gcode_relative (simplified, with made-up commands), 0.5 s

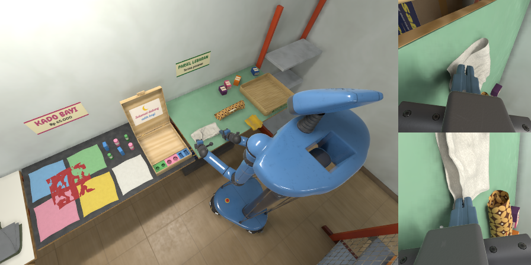R 534 7 876, 82 0 -58, 58 0 82, 2. L 558 239 878, 77 -27 -58, 55 -20 81, 2. Base. Camera -121 746 2323, 43 -33 -84, -54 -84 5

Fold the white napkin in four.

T1 G91 G1 X0.0 Y0.0 Z0.0 A0.0 B0.0 C0.0 S0.0
T2 G91 G1 X-1.2 Y0.2 Z0.8 A1.9 B3.7 C-15.7 S0.0
